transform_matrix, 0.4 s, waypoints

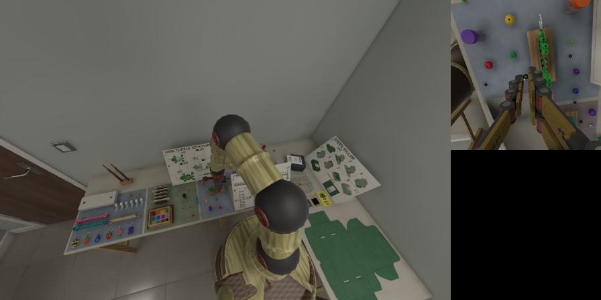R 460 66 119, -1 0 -100, 97 -24 -1, 7. Base. Camera 49 168 1110, 58 -21 -79, -33 -94 0
matrix: 0.239 0.971 -0.009 0.460 0.971 -0.239 -0.003 0.066 -0.005 -0.008 -1.000 0.119; gripper: 0.007
base: 0.000 0.000 0.000

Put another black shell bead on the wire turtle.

matrix: 0.214 0.977 -0.001 0.502 0.977 -0.214 -0.007 0.082 -0.007 0.000 -1.000 0.117; gripper: 0.005
